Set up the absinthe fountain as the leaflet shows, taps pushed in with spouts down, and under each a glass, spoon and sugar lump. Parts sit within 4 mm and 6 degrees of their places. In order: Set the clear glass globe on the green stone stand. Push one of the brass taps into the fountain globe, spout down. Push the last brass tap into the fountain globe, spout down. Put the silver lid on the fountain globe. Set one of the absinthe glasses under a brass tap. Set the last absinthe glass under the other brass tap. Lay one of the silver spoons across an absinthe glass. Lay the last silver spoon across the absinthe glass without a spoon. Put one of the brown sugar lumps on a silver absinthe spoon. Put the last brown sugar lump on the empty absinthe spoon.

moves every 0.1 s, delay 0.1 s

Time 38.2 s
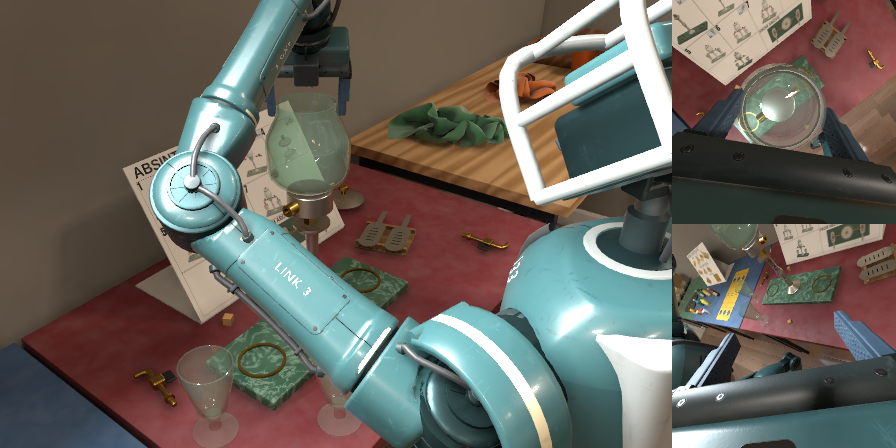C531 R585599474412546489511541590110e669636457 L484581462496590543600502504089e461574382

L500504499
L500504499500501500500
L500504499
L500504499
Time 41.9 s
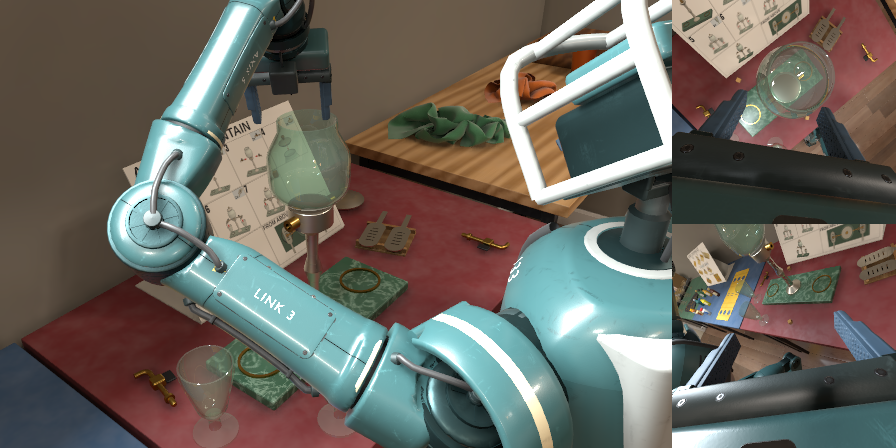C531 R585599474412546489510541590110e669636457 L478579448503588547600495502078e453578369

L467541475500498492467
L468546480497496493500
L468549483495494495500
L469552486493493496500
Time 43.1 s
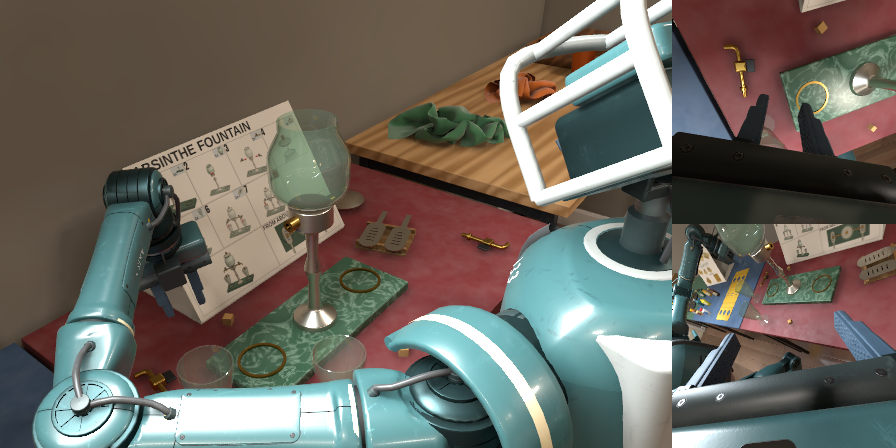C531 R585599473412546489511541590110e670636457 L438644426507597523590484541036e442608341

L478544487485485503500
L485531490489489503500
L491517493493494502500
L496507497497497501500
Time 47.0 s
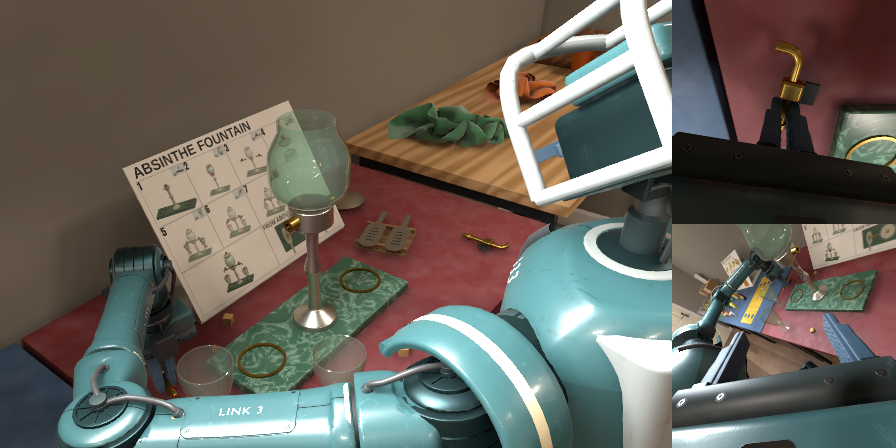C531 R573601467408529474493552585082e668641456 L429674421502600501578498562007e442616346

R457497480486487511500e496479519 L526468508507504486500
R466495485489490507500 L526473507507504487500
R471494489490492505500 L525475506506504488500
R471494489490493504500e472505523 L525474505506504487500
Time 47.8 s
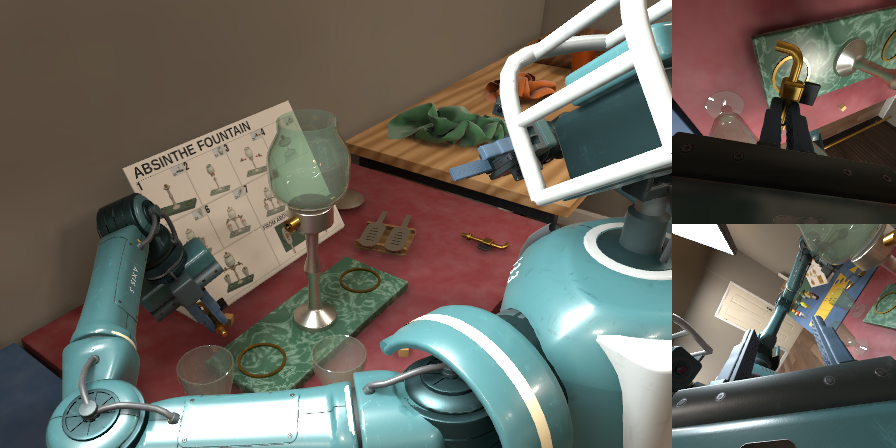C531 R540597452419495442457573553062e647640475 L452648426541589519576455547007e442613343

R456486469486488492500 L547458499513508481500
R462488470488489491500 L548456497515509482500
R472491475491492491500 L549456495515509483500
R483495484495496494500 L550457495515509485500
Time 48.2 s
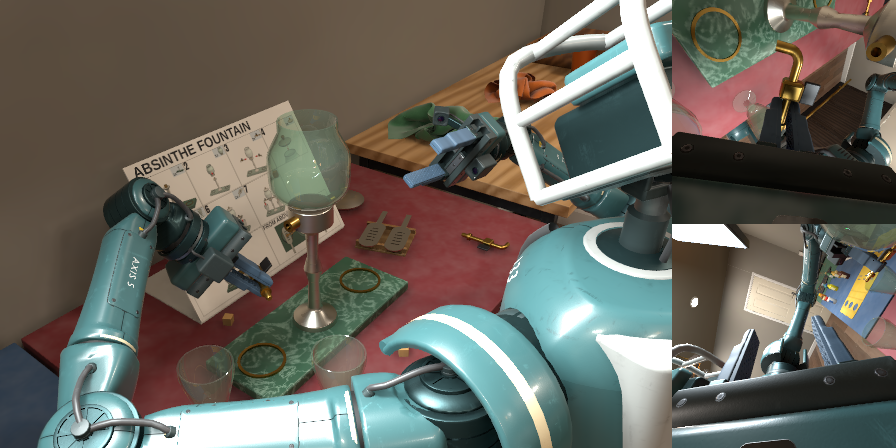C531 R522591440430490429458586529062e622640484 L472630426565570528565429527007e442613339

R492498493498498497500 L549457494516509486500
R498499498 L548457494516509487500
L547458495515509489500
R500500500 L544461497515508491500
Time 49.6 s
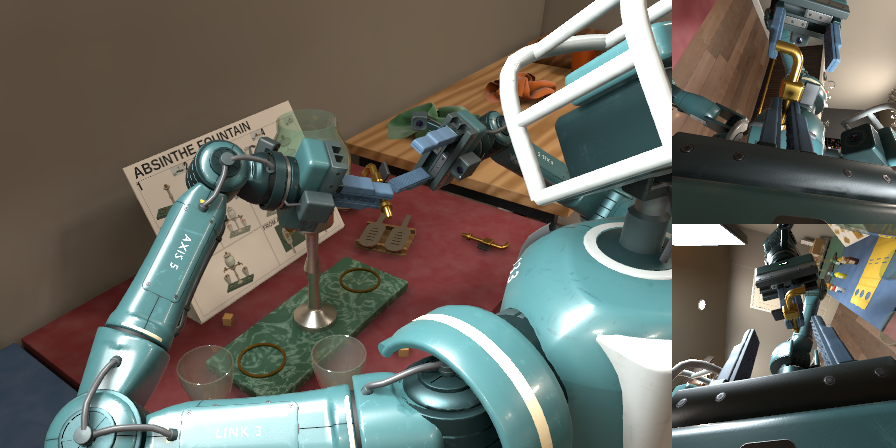C531 R517590436432490427462590523062e616638486 L511595422590531530538410477007e442614343

hold
hold
hold
R497500497 L499500500
R493500492
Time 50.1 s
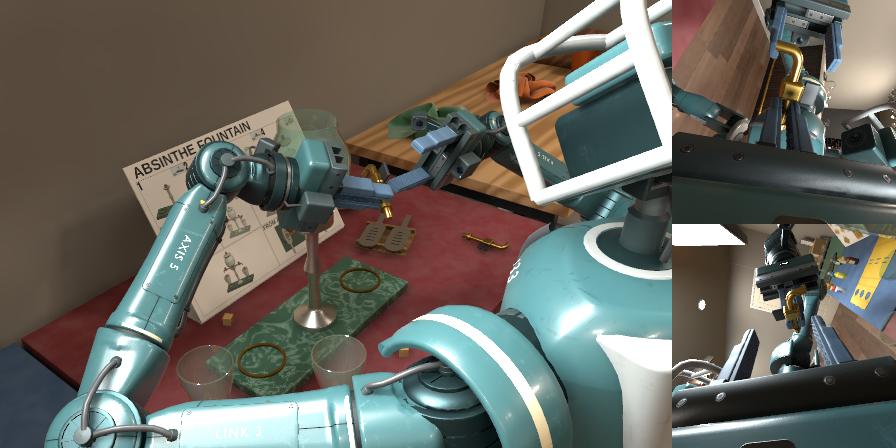C531 R517590436432490427462590523062e616638486 L511595422590531530538410478007e442614343

R488500487 L500500500
R485500484501501501500
R485500484
R488499486
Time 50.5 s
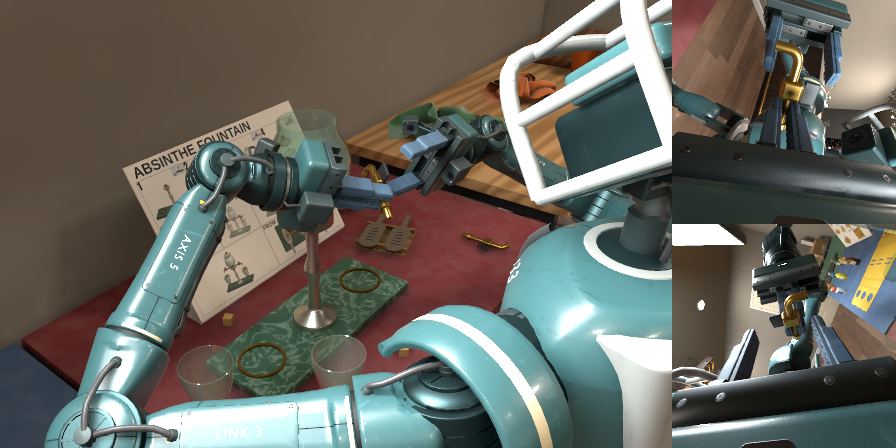C531 R512590431432490427461589524062e610636487 L511595422590531530538410478007e442615343

R492499491
R495499496
R498500498
hold
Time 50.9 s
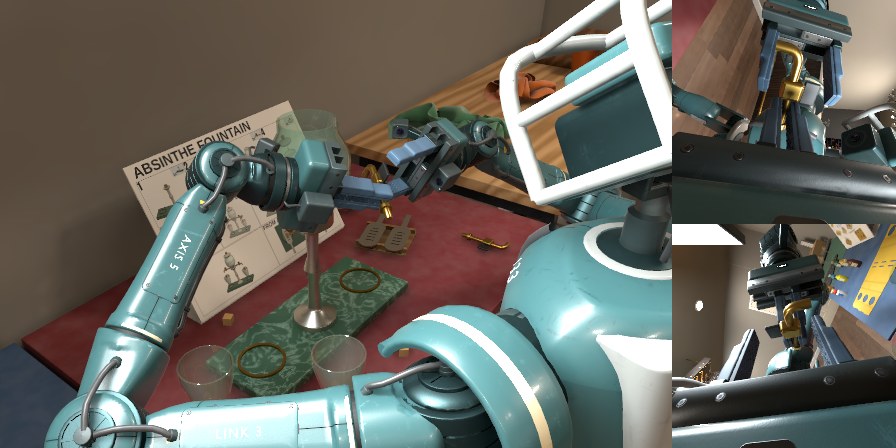C531 R508590426432490427461589524062e606635487 L511595422590531530538410478007e442614343

hold
R500500500500500500460
R500500500500500500460
R500500500500500500460
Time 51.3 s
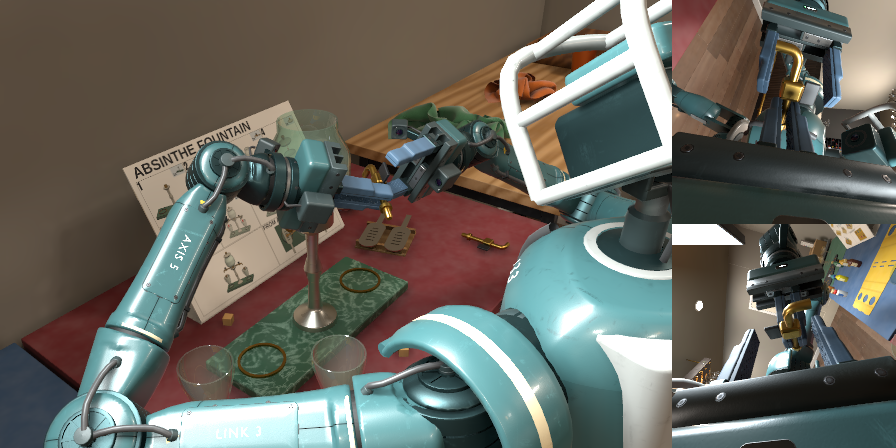C531 R508590426432490427461589524058e606635487 L511595422590531530538410478007e442614343

R500500500500500500460
R500500500500500500460
hold
hold
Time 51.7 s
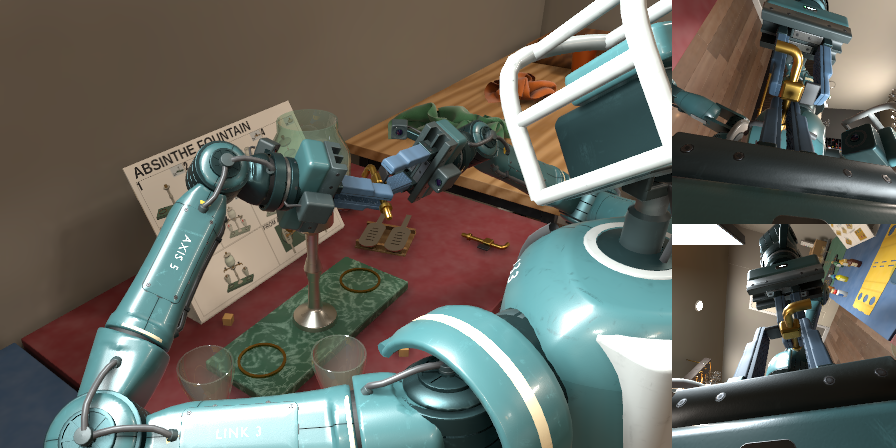C531 R508590426432490427461589524036e606635487 L511595422590531530538410478007e442614343

hold
L500500500500500500529
hold
hold
hold
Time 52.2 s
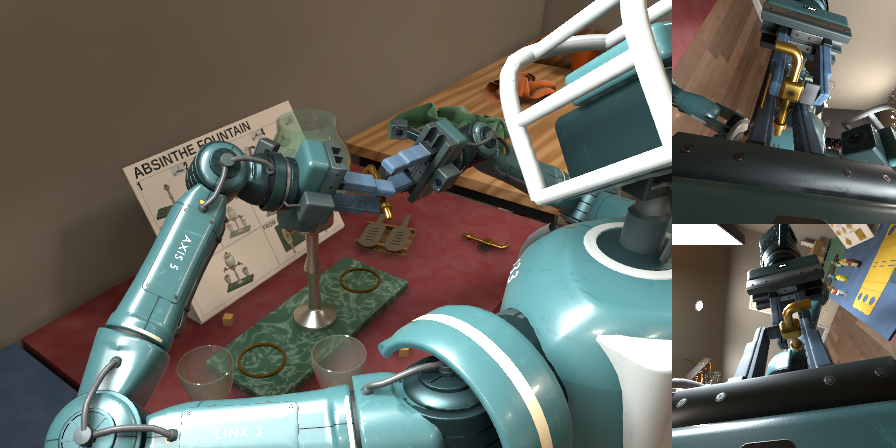C531 R508590426432490427461589524036e606635487 L511595422590531530538410478025e442614343

hold
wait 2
L499500500
L494498498e500497495
L486495495e500496491
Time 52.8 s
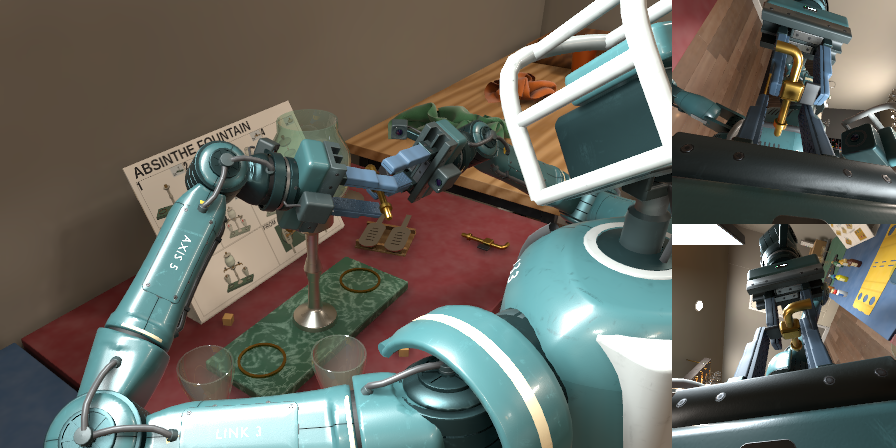C531 R508590426432490427461589524036e606635487 L510595422590531530538410477036e442615343

R503503503501501499500 L481494493500499501500
R508509510502504496500 L481494492501498503500
R513518521504509493500 L491497495501497507500
R518527535504515489500 L507504500500495512500
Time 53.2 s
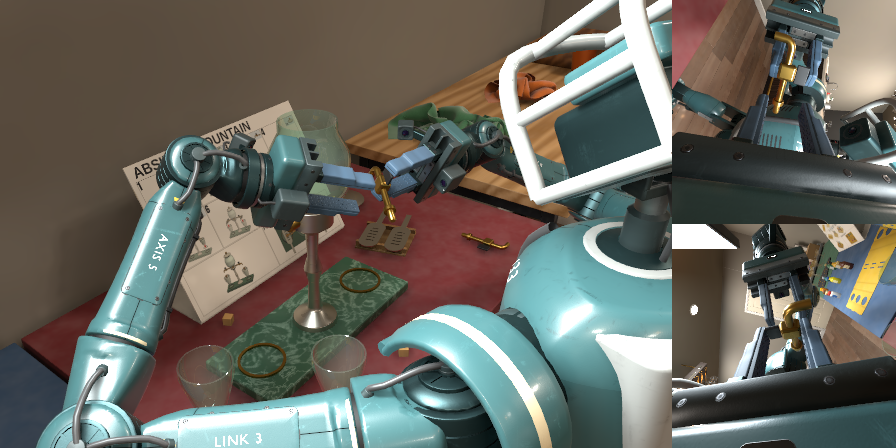C531 R510593429428495431466590528036e610633488 L503592419588533533542412478036e442613338

R517530547502521488500 L520509504500494514500
R511530555498525488500 L524510505501494514500
R502526557494526491500 L518508504501495511500
R494520553491524495500 L510505502500497506500
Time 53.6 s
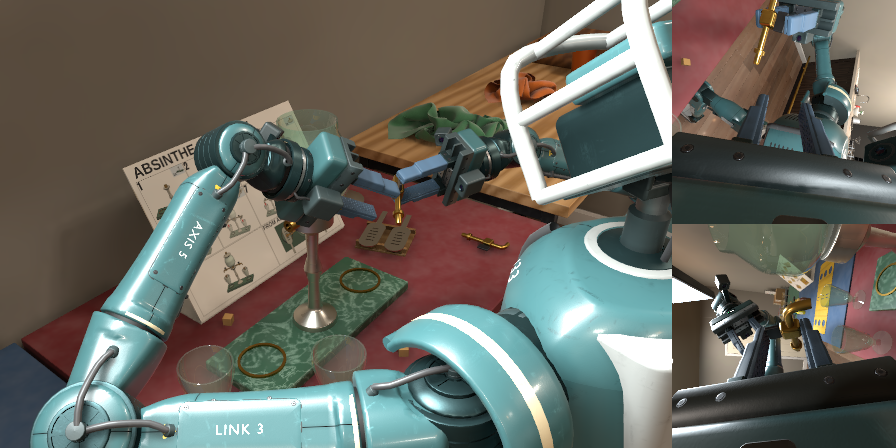C531 R516605451410509458493594534036e634625486 L511596421577550540560422481036e442608339

R490516549489522498500 L505503501500499503500
R489514543489519500500e503496499
R489512536490516501500e495515499
R488511533490515502500
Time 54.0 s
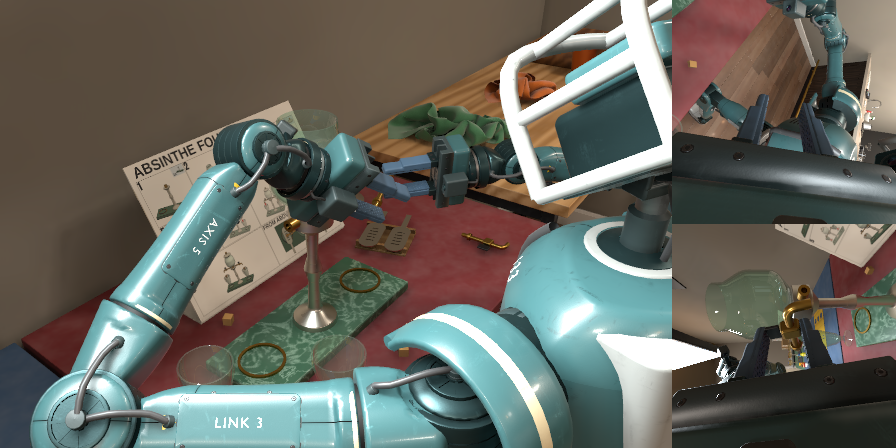C531 R512612471401507486504598520036e641620485 L513597421574553541564425482036e442606341

R486511533490515503500
R483511531489515504500
R483510525490514504500
R488507512494509503500e480531491
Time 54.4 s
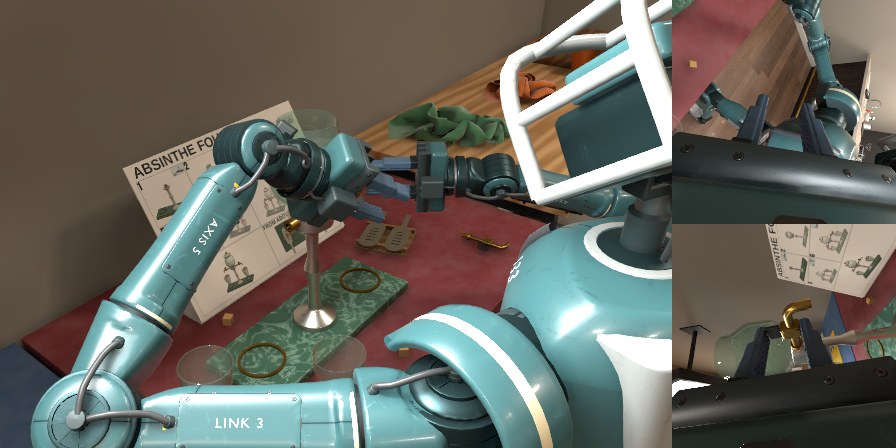C531 R506617484400502507502600504036e634637483 L513597421574553541564425482036e442606341

R493502501
R497500498499501500500
hold
R500500499500500500500
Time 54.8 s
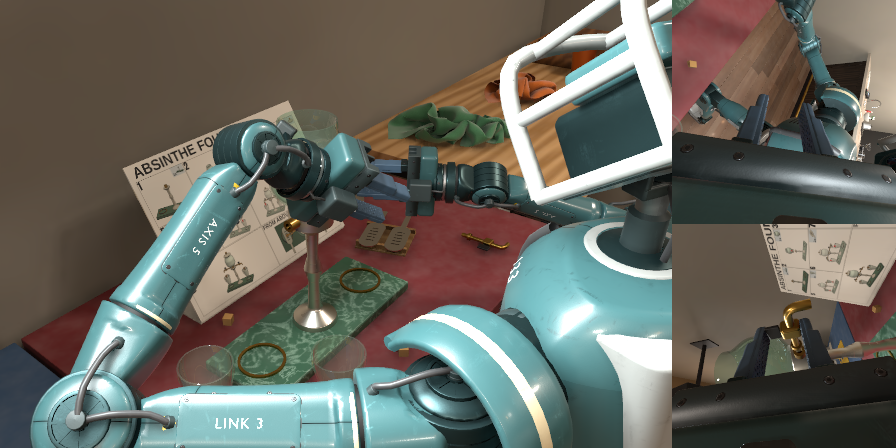C531 R503619486401500512500600500036e628645480 L513597421574553541564425482036e442606341

hold
hold
R499500499
R497500498501501500500
R496500497501501501500
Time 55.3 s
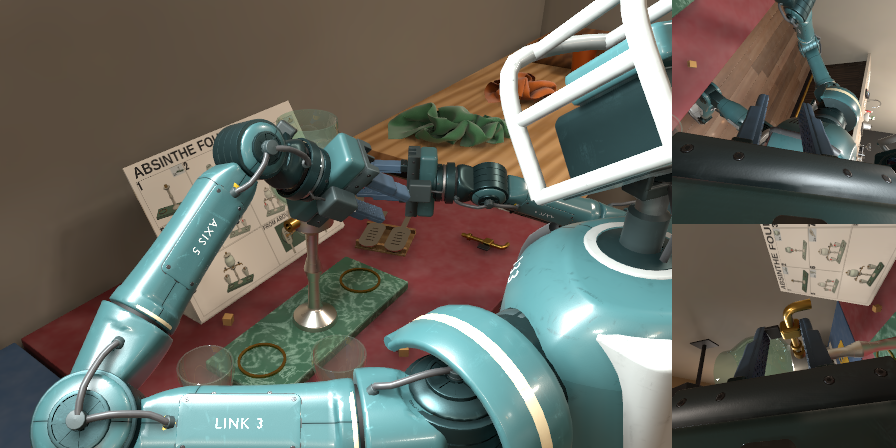C531 R503619485401500513500600500036e628645480 L513597421574553541564425482036e442606341

R496500496501501501500
R496500496
R497499496
R497499496
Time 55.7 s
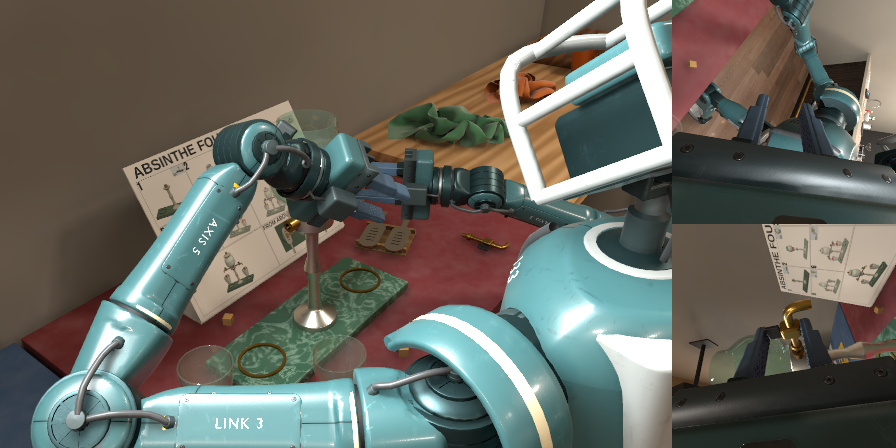C531 R501619483401499514500600501036e625649479 L513597421574553541564425482036e442606341

R497500496
R496500495
R496500495
R497500495
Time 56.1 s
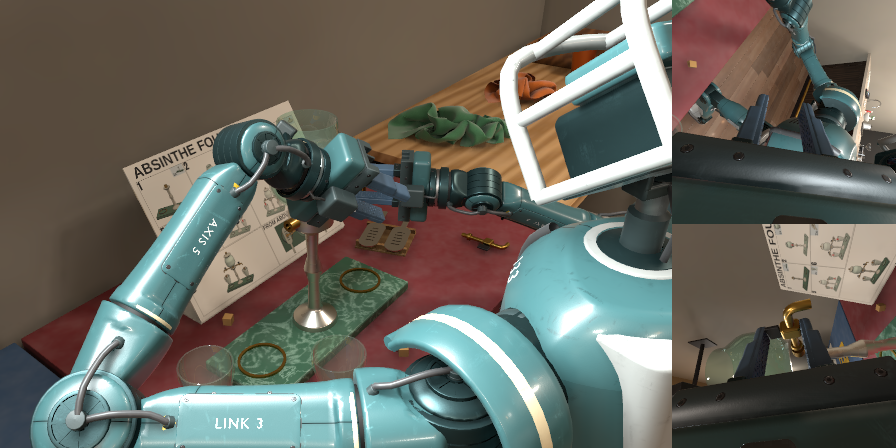C531 R499619481401500514500600501036e622650479 L513597421574553541564425482036e442606341

R497500496
R497500495
R496500495
R495500493
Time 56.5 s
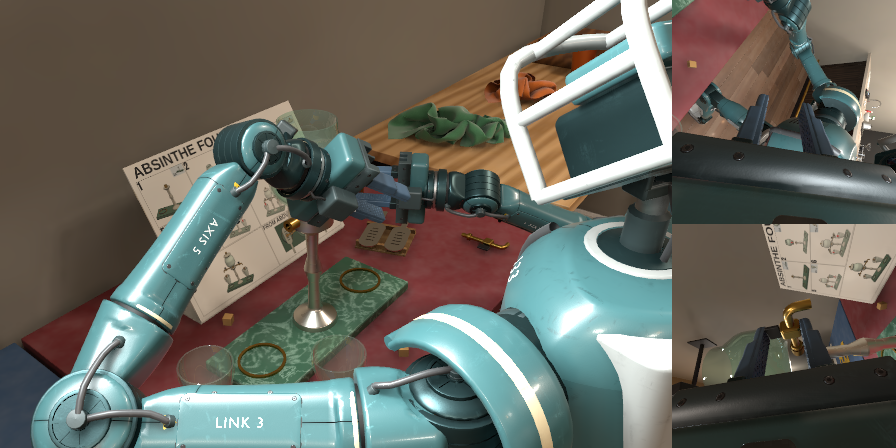C531 R499619480401499514500600501036e620652478 L513597421574553541564425482036e442606341

R500500500500500500500
hold
hold
hold
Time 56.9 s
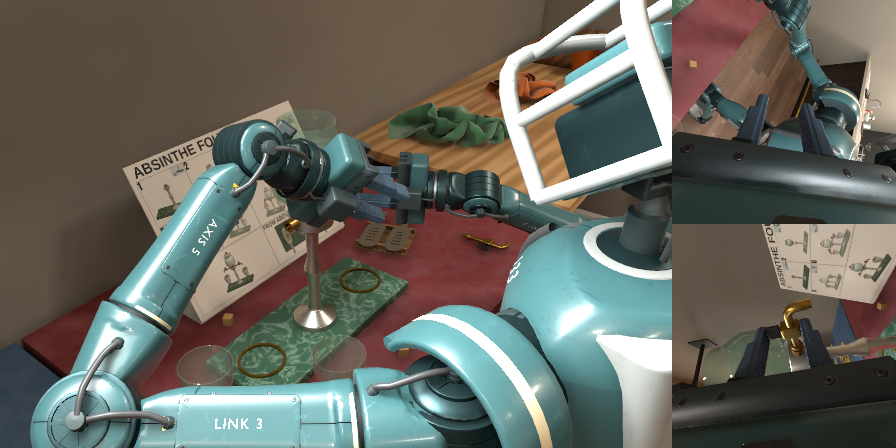C531 R499619480401499514499600501036e620652478 L513597421574553541564425482036e442606341

hold
hold
R499499499500500500525
hold
hold
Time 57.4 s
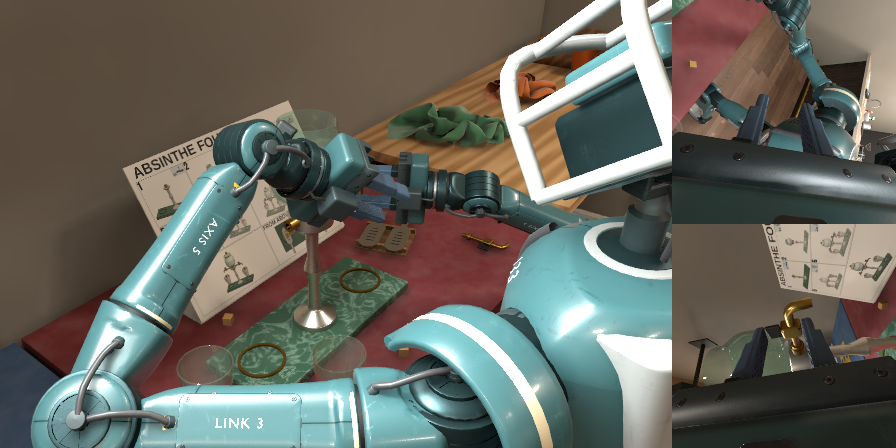C531 R498619480401499514499600501045e620652478 L513597421574553541564425482036e442606341

hold
hold
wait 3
R502500500
R506500499
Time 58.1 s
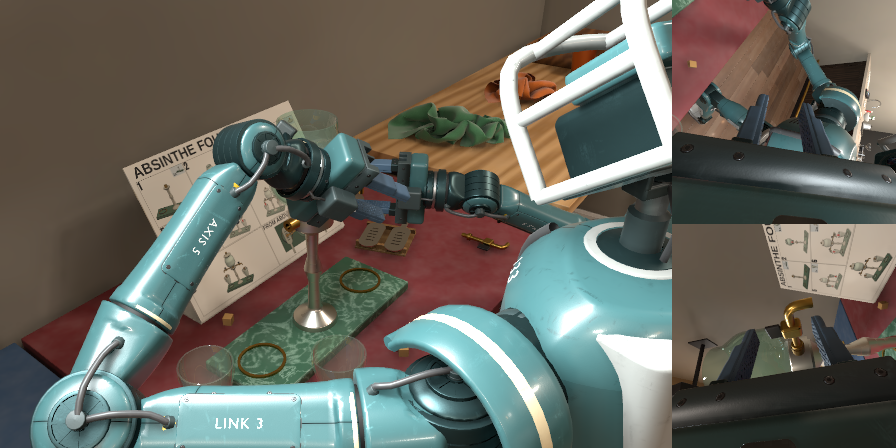C531 R498619480401499514499600501061e620652478 L513597421574553541564425482036e442606341

R512501499
R521501500501500499500
R528503506502501497500e534484502
R532505516504502493500
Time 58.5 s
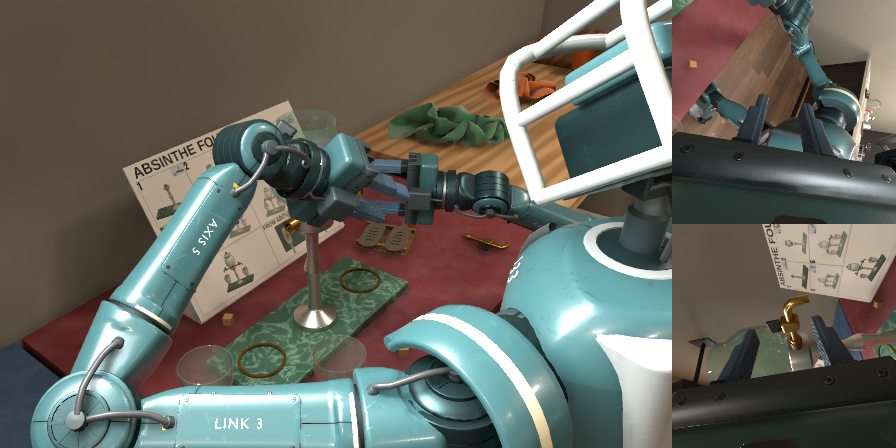C531 R504619480401500515500600501061e626651477 L513597421574553541564425482036e442606341

R533508529506503489500
R534510541509505485500
R535513549510505483500
R535514552510505481500
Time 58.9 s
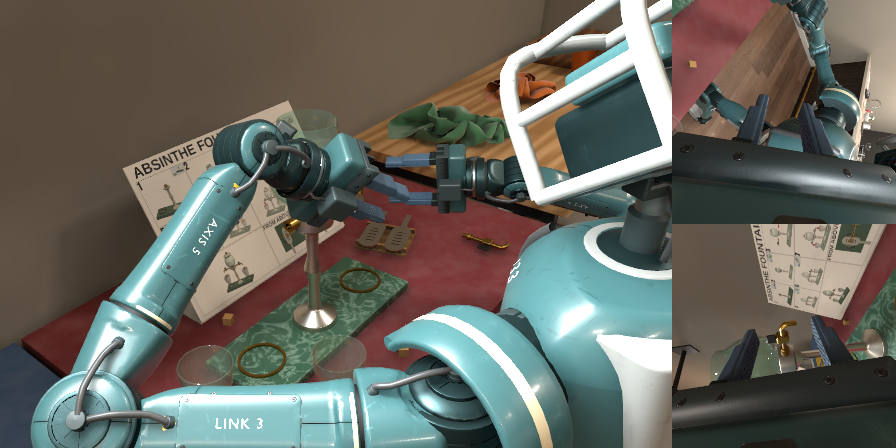C531 R519622492403513521516598510061e644636479 L513597421574553541564425482036e442606341

R535513552510505481500
R536512552510504480500
R535512551509503480500e509482498
R533511548508502481500
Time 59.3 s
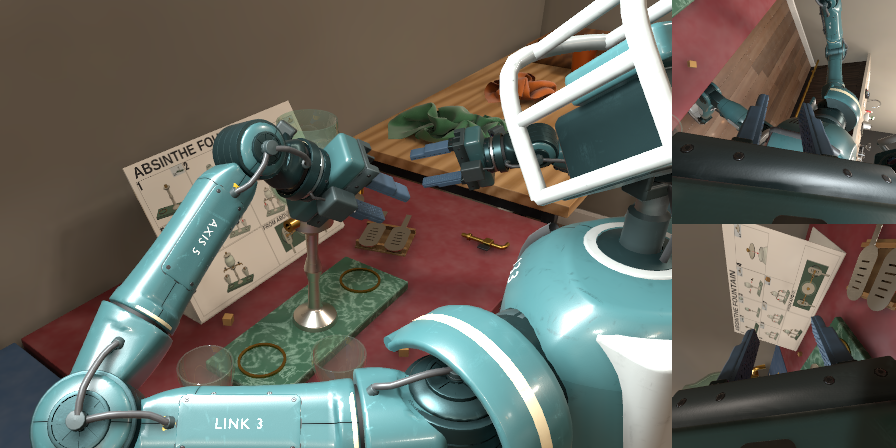C531 R535627515412536531544587522061e654622477 L513597421574553541564425482036e442606341

R528510540507501484500
R520507528505501489500
R512504516503501494500
R505501506501500497500
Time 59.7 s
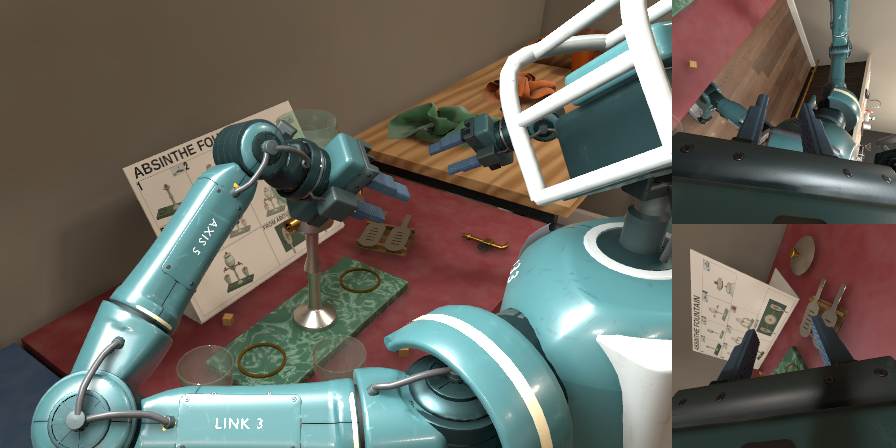C531 R547632532423552537563572529061e654618478 L513597421574553541564425482036e442606341

R501500502
hold
hold
B500499500
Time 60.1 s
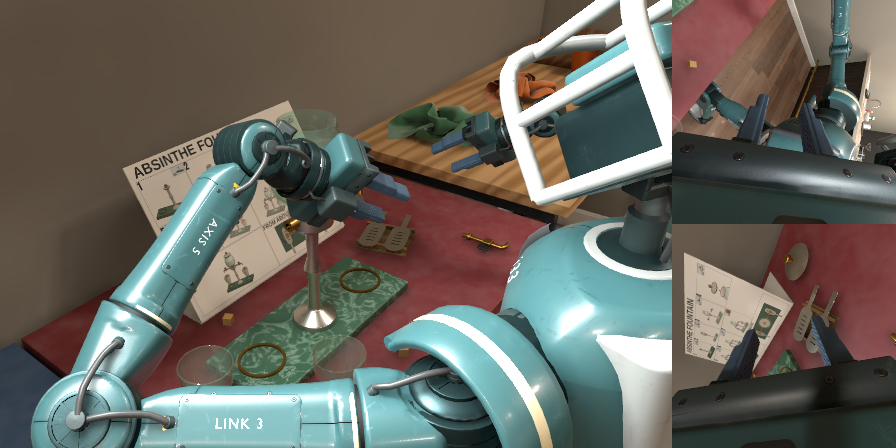C531 R548632534425554537565570529061e654618478 L513597421574553541564425482036e442606341

B500497500
B499493500
B498488500
B498484500
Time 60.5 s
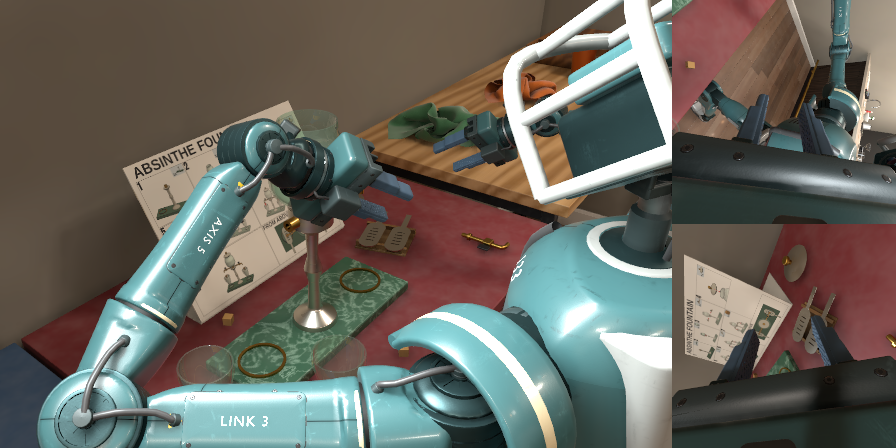C531 R550632535425554537565570529061e655618479 L514597422574553541564425482036e443606342

B498480500
B497477499
B496474499
B496471500
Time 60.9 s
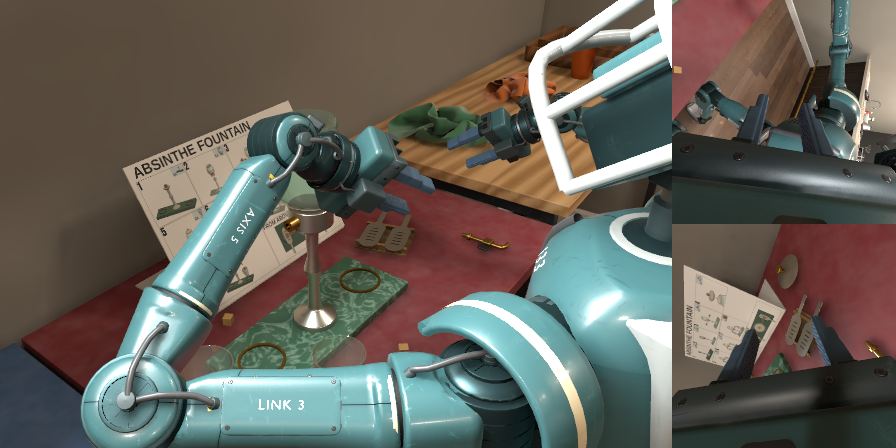C531 R558632539425554538565570529061e663618483 L522597427574553541564425482036e451606346

B496468500
B496466500
B496465500
B495464500
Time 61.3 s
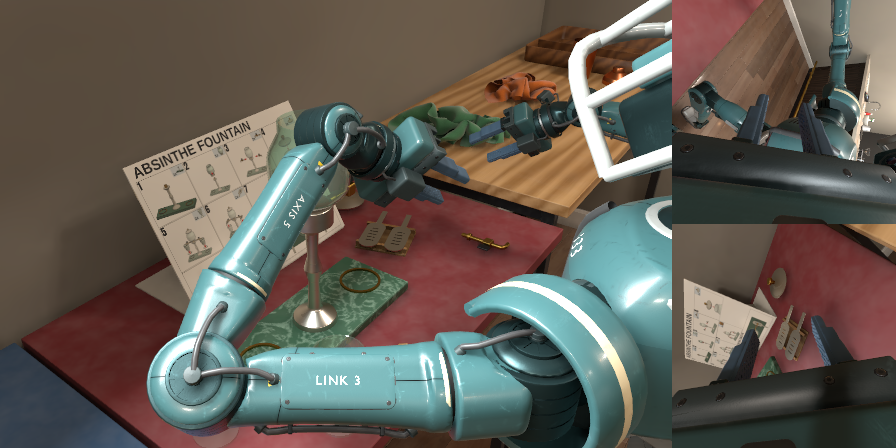C531 R571632546425554538565570529061e675618490 L535597434574553541564425482036e463606353

B495463499
B495462499
B495462500
B496463500
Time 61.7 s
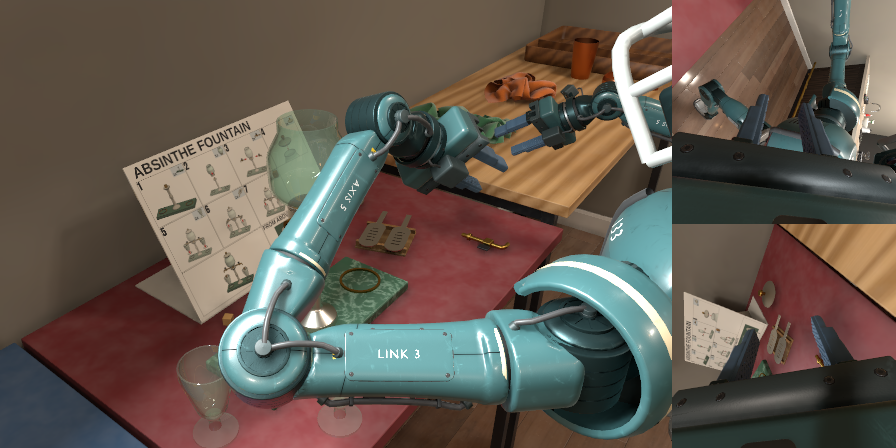C531 R586632555425554538565570529061e689618498 L550597443574553541564425482036e477606362

B496465500
B496466500
B496468500
B496470499
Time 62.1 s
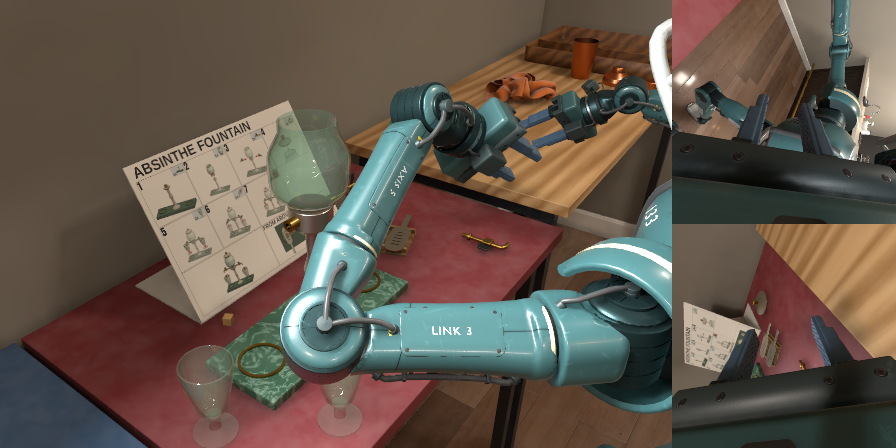C531 R599632563425554538565570529061e703618506 L563597450574553541564425482036e491606369

B496473499
B497476500
B497479500
B498483500
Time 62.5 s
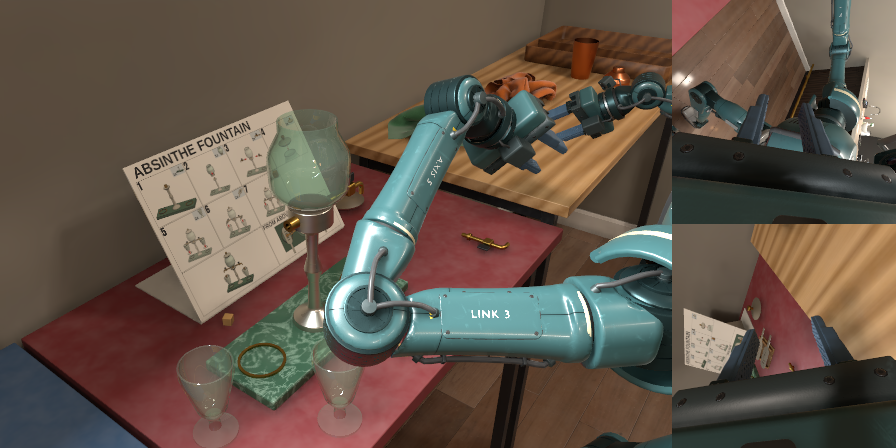C531 R610632568425554538565570529061e714618512 L573597456574553541564425482036e502606376

B498487500
B499491500
B499495500
hold
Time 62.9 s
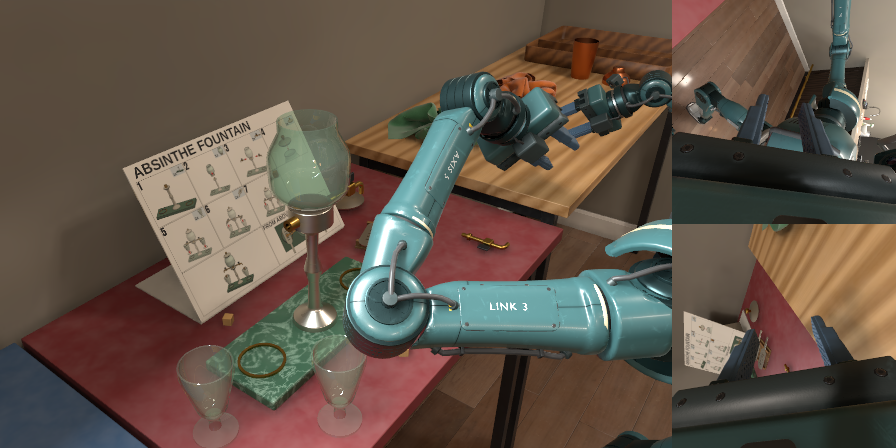C531 R614632571425554538565570529061e719618515 L578597459574553541564425482036e507606379

hold
hold
hold
L500505504501503503526
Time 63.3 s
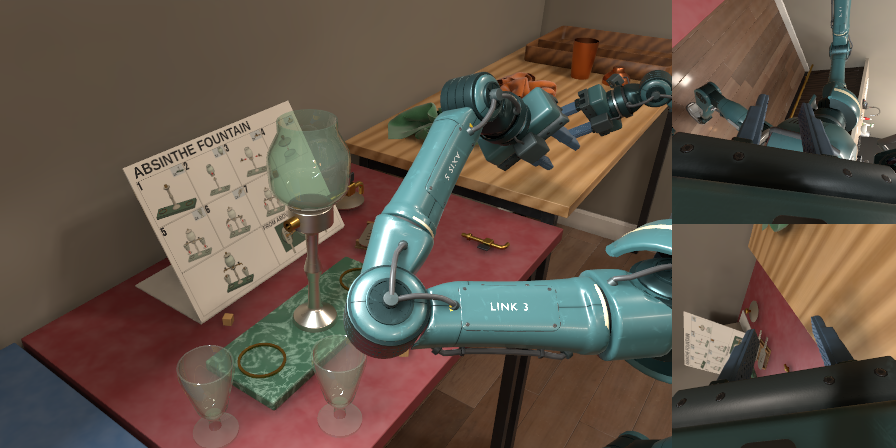C531 R614632571425554538565570529061e720618515 L578597459574553541564425482036e507606379

L499512508502507508500
L498521514503513513500
L497527520505518518500
L497531523506521520500
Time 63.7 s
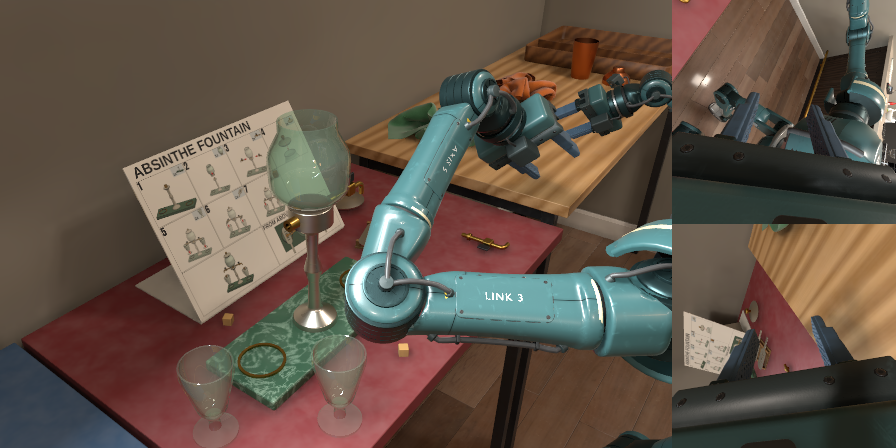C531 R614632571425554538565570529061e720618515 L577604463571562532570436469060e507607386

L497533524506523520500
L497534525506524520500
L497533525507524519500
L498531525508525518500
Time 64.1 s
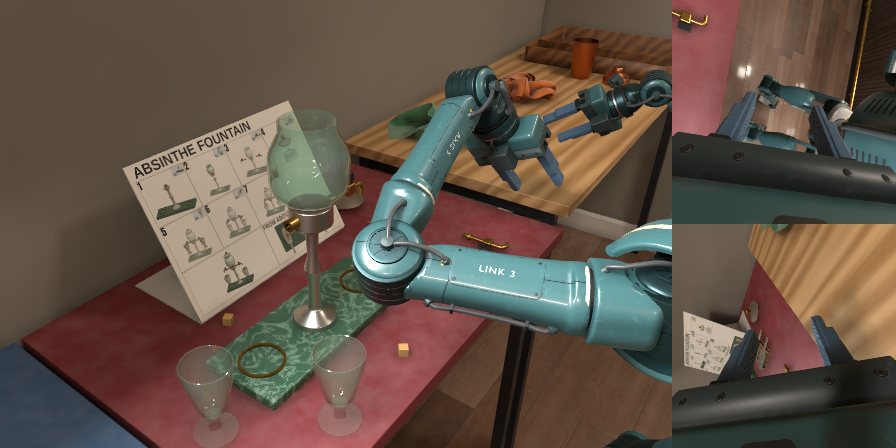C531 R614632571425554538565570529061e720618515 L576618474558580516569462439062e510607404

L498531526508526518500
L498531526507526517500
L499530526507526517500
L499529526507526516500
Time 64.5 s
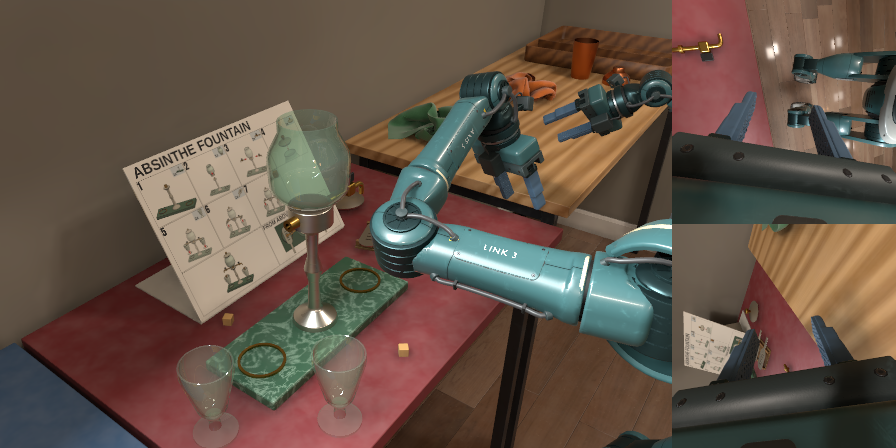C531 R614632571425554538565570529061e720618515 L575632485540591506546486412062e517608420

L499529527507526516500
L499529527507527516500
L499528527507527516500
L499527527507526517500
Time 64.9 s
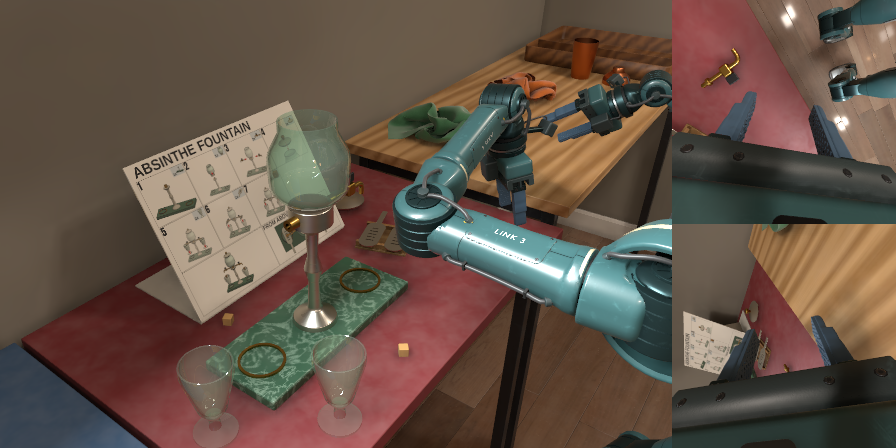C531 R614632571425554538565570529061e720618515 L575645497518598503508502400062e525608432

L499526528507526518500
L499525528506526518500
L499524527506525518500
L498523526505523519500
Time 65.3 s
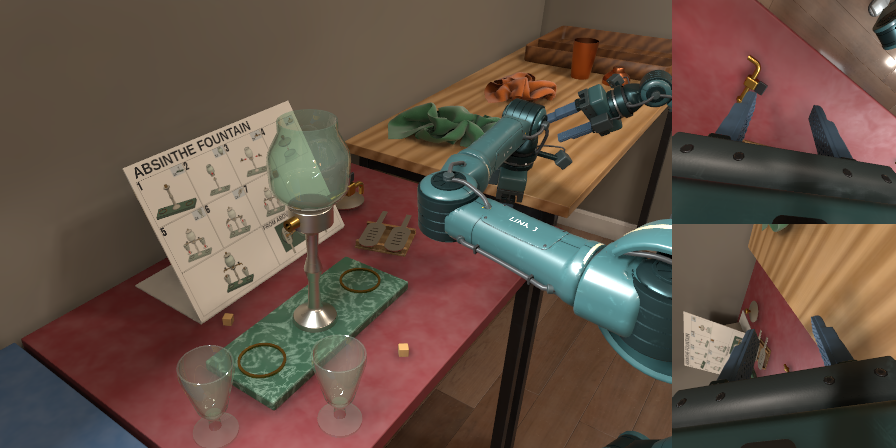C531 R614632571425554538565570529061e720618515 L575657509494599509467507406062e534608441

L498520524505521518500
L499514519504516514500
L499509512502510509500
L499504506501504504500
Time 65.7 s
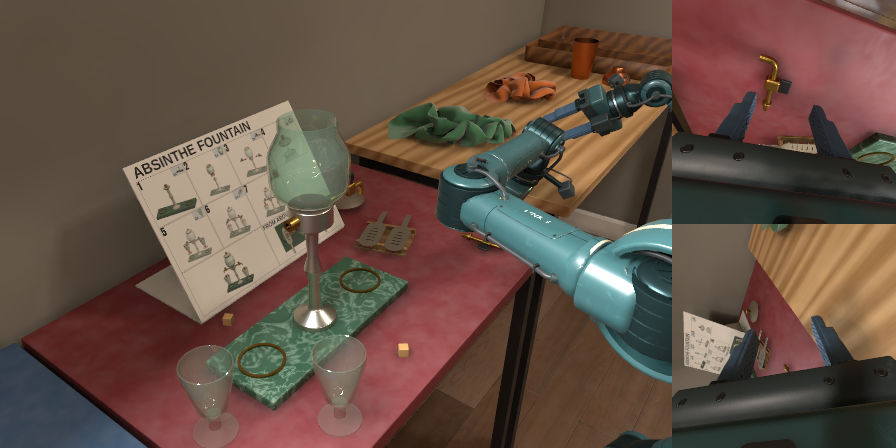C531 R614632571425554538565570529061e720618515 L574665518474595519441501419062e542608447

L500501502501501501500
hold
hold
L500505501
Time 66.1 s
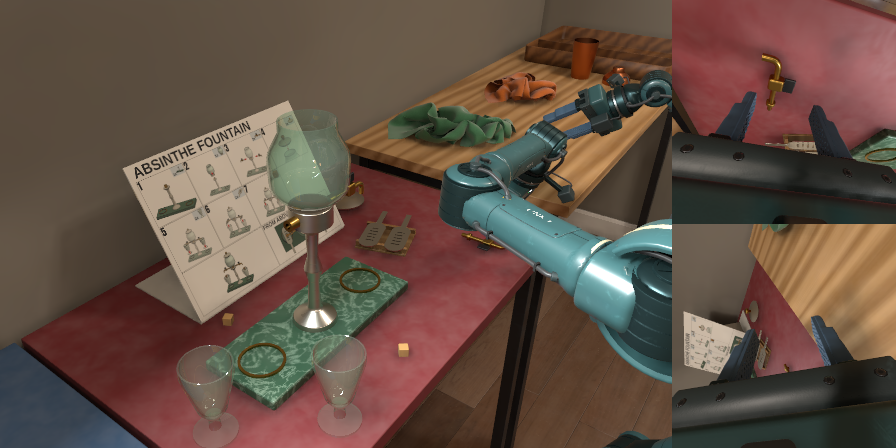C531 R614632571425554538565570529061e720618515 L574665519473594521439500421062e543608448

L500512502
L499519504500501500500
L497523506
L496523506
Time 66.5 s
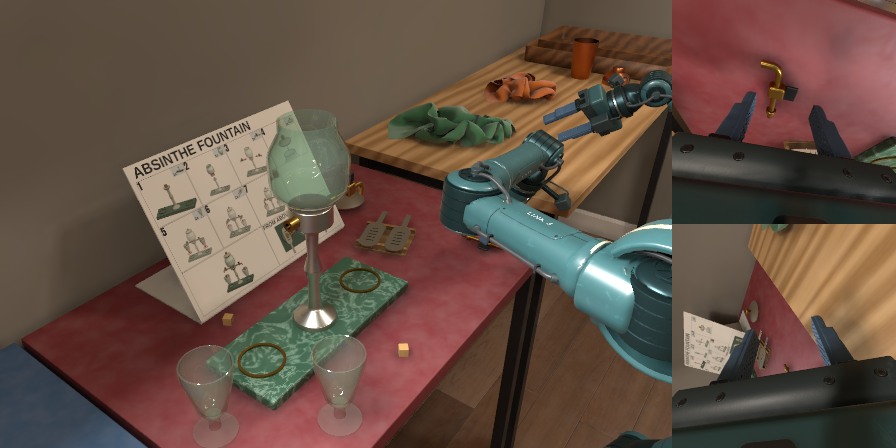C531 R614632571425554538565570529061e720618515 L573671520473594521438500421062e544611448

L496520505
L497513503
L498507501
hold
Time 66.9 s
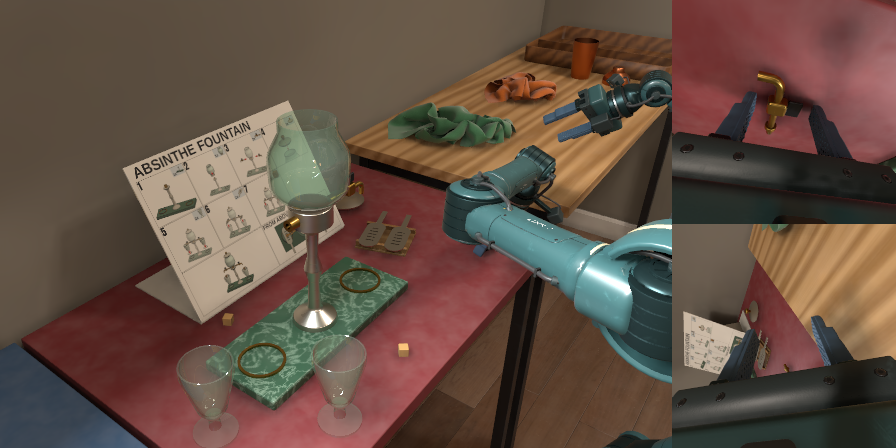C531 R614632571425554538565570529061e720618515 L572679522473594521438500421062e545615449

hold
L500501500500500500460
L500501500500500500460
L500501500500500500460
L500501501500500500460
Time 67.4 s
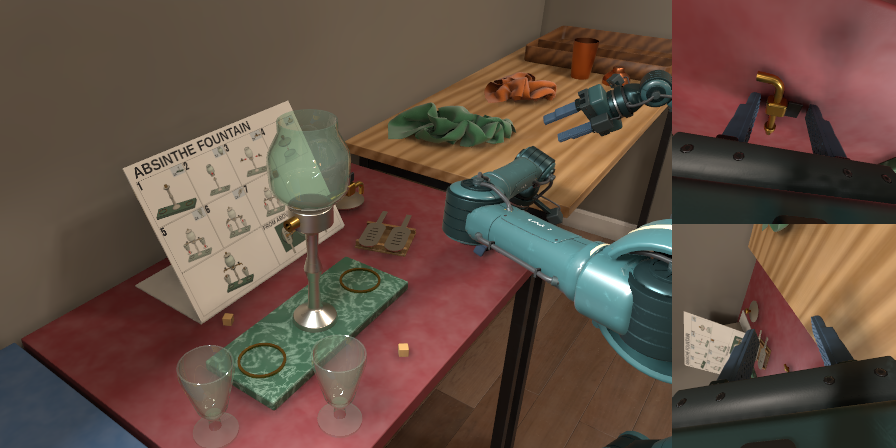C531 R614632571425554538565570529061e720618515 L572679522473594521438500421049e545615449

L500501500500500500460
hold
hold
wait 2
Le500512499
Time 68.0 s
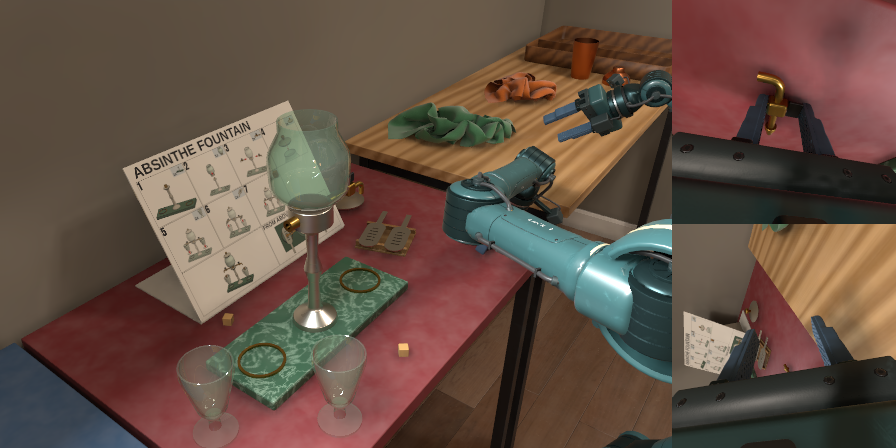C531 R614632571425554538565570529061e720618515 L572679522473594521438500421037e545615449

Le500522497
L499501500e501522497
L499500500e502520497
L499497500e501511498
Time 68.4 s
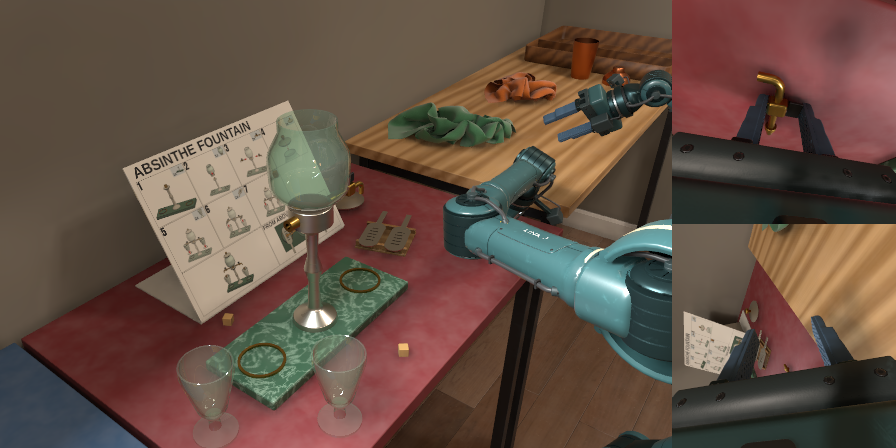C531 R614632571425554538565570529061e720618515 L572679522473594521438500421037e545622448

L499492500
L499484500502498499500
L498480500505496496500
L495478499511492493500
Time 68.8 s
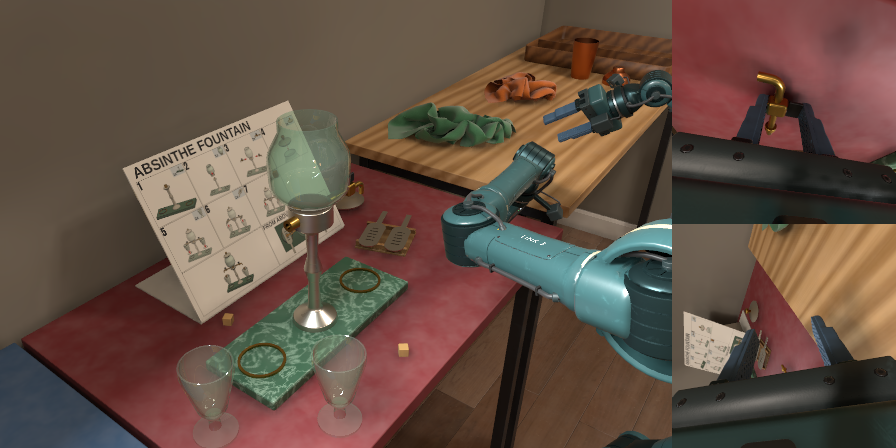C531 R614632571425554538565570529061e720618515 L571675522473594522439501421037e545624447

L492479498515487490500
L491481497518483486500
L490482495519481483500
L489483491519481482500
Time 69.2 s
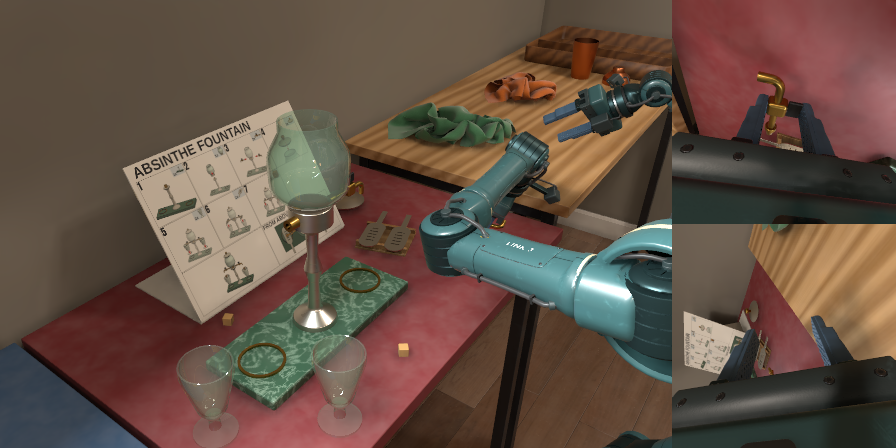C531 R614632571425554538565570529061e720618515 L569666521482591537457527414037e535624440

L489484489518481481500e478520468
L489486487516481480500e482523467
L488487484515481479500
L487488482514480478500
